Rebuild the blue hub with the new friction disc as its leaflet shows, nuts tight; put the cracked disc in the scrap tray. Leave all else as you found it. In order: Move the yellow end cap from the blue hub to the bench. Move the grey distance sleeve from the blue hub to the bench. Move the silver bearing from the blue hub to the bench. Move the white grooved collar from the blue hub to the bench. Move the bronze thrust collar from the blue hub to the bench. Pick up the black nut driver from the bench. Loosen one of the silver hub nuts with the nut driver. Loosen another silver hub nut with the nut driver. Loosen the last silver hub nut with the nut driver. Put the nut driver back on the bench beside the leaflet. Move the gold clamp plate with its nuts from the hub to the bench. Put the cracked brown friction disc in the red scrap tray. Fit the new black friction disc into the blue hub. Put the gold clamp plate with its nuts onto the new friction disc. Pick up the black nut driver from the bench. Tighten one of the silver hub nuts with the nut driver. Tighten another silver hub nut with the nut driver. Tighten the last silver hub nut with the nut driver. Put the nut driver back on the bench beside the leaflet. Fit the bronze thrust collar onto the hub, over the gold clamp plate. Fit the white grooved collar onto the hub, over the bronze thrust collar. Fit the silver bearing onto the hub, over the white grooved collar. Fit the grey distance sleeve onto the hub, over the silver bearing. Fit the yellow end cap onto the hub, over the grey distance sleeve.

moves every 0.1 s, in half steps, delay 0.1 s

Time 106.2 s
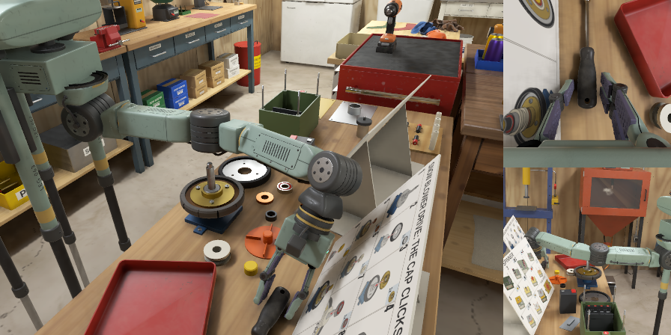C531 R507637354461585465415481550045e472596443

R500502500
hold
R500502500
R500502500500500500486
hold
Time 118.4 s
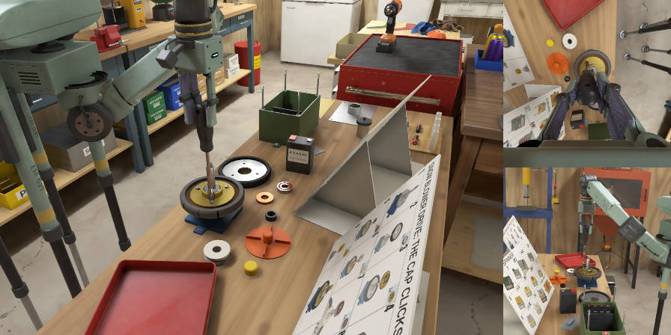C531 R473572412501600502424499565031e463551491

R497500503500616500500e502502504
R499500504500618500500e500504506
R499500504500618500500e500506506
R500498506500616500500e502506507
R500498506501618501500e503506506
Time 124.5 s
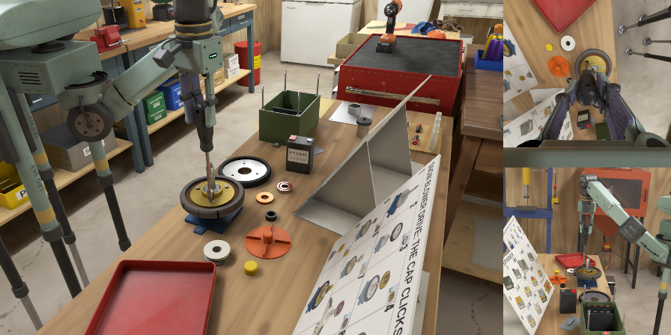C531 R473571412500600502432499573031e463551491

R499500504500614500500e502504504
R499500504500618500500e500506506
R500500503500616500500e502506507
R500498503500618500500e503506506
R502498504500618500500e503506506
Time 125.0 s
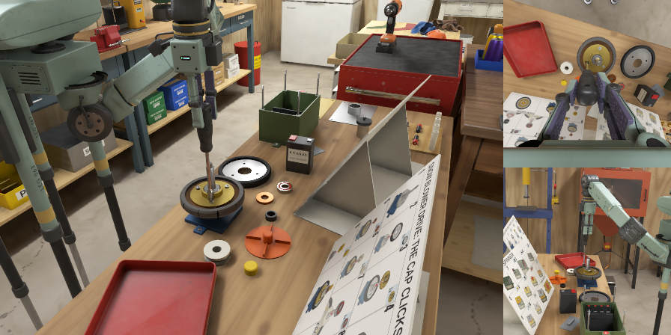C531 R472572413502600500533499594031e464553492

R502500504500618500500e500506506
R503500503500610500500e500504506
R501506501500568500500
R500514500500526500500
hold
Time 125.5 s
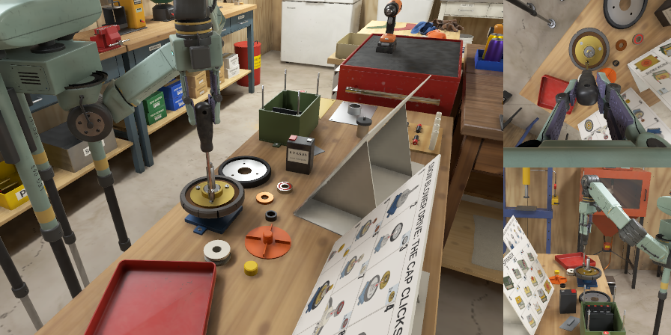C531 R473572414502600499596499528031e465554493

hold
hold
R499506499500450500500e482476511
R497506497500400500500
R498506496501380501500e476466508
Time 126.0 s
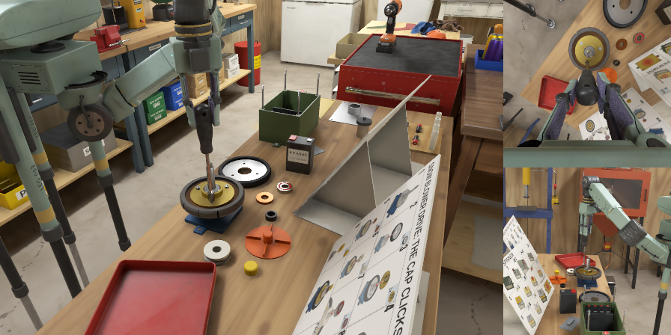C531 R473573414502600499592499538031e464553494

R501506496501382501500e489482498
R501506496501380501500e497494494
R501506496500378500500e503500494
R501506496500380500500e504504493
R503506497501380501500e496492496
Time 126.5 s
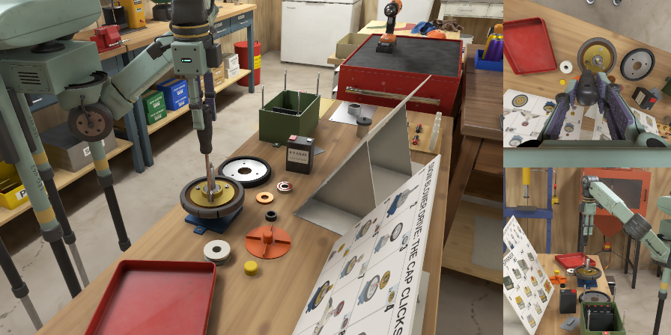C531 R472573413502600501507499600031e460548494

R503506497501380501500e490488499
R504506498500382500500e496494499
R504506498501382501500e501500499
R506506500501380501500e501500499
R506506500501380501500e501502501
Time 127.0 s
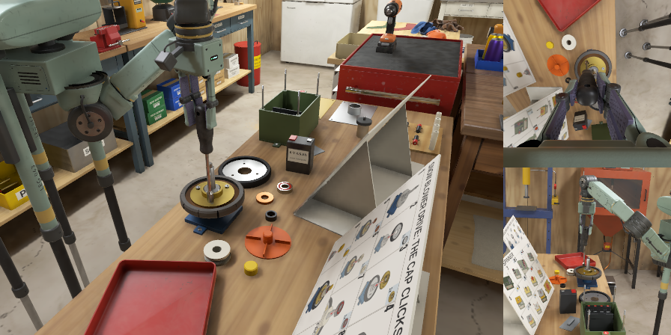C531 R473573412500600502414499551031e459546493

R504506501501378501500e501504501
R504506501503380500500e502504504
R503506503503382500500e500502506
R504506504500380500500e500502508
R502506504500378500500e499502510
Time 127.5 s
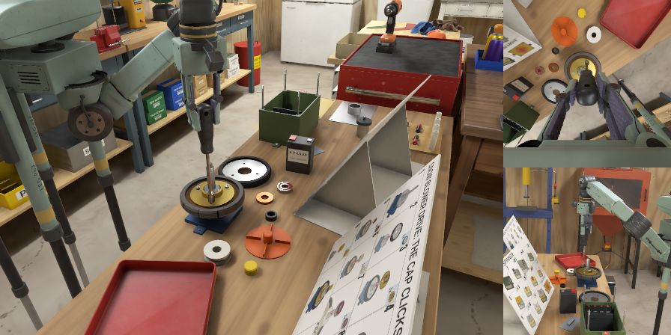C531 R474573412498600501415499447031e459546494

R502506504501380501500e498502509
R500506503503380500500e498502509
R499506504501380501500e499502510
R499506504501382501500e499502510
R499506504501380501500e499502507
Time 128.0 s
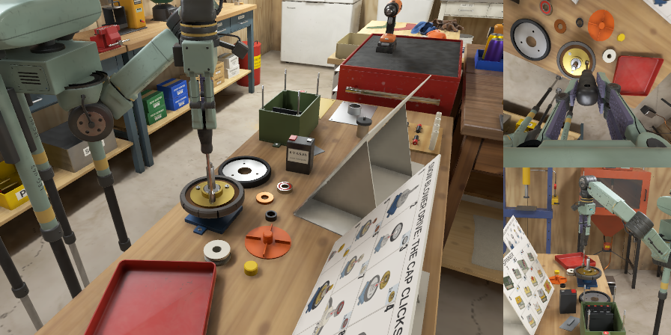C531 R474573413499600498511499401031e458546496

R499506501501380501500e500502506
R499506501501378501500e499502504
R497506500501388501500e500502503
R496498499501434501500
R497492497501490501500e507506493
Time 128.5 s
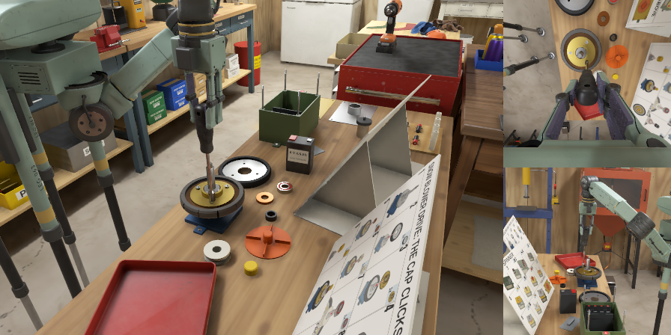C531 R473572414500600498593499462031e458546497

R500490497500550500500e523526486
R501496499499594499500e535542483
R503500500500614500500
R503500500500616500500e519526485
R501500499500618500500e504504493
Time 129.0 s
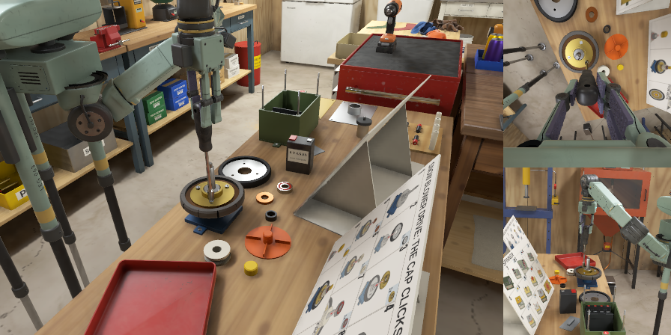C531 R473571413499600498564499423031e464553494

R500500500500616500500e497494497
R501500499500618500500e497492497
R501500499500616500500e497492497
R501498499500616500500e497494497
R501498499497618500500e497494497
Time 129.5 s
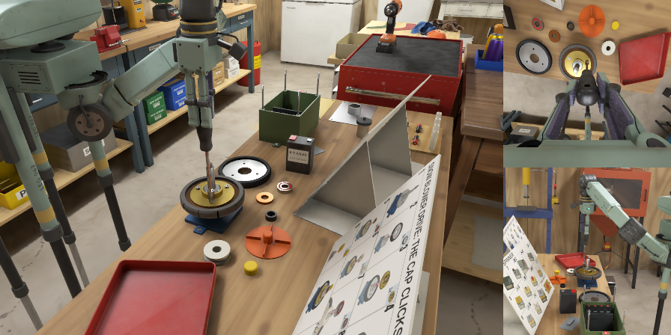C531 R474571413498600500460499408031e464553492

R500500497499618501500e496494499
R499500499500618500500e497496497
R499500499500616500500e497496497
R499500499500614500500e499498499
R499498499499614501500e499498499
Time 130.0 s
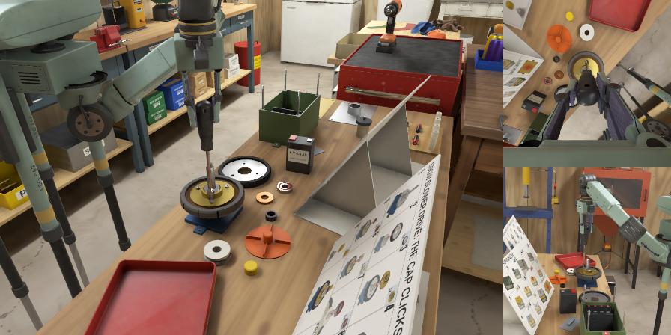C531 R474571413499600502400499495031e463551491

R499498499499616501500e500500500
R499500499500616500500e500500500
R497500500499618499500e501502501
R497500500500618500500e500504503
R499500501500614500500e501504501
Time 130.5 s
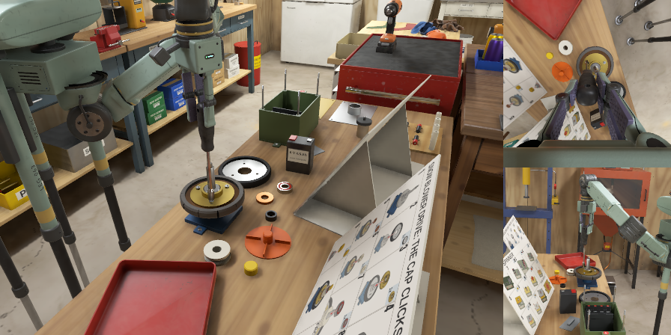C531 R473571412501600502450499586031e463551491

R499500501500616500500e503504503
R499498501500618500500e503504506
R499498501500616500500e502506504
R499500501500616500500e502506504
R500500503500614500500e502504504
